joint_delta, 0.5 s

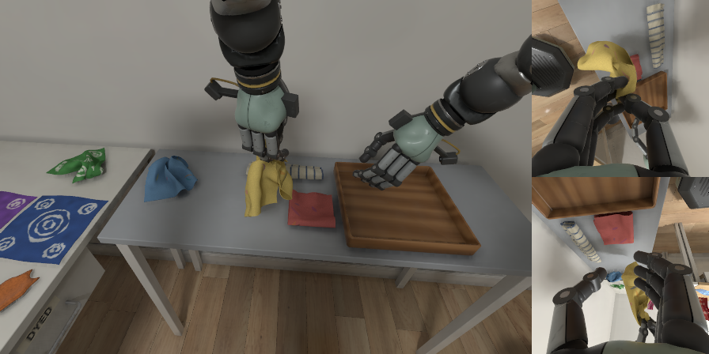R joints 122 52 -111 102 -56 30 -25, 584 -170 209, 18 53 -83, -98 10 -15, 40, tips 0 -30 145, 23 28 146, 0 28 147, -23 28 147. L joints 137 20 -106 104 -70 26 -27, 531 29 281, 30 -11 -95, 87 -38 32, 0, tips 0 5 145, 23 1 144, 0 -11 150, -23 2 144. Torso joints 615. Base. Camera 139 6 551, 75 7 -65, 9 -100 0

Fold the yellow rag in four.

R550505427530400437429501t500500500i500500500m500499500r500500500 L473441527504510522513500t500487493i500500500m500516494r500500500 T501 B500500500
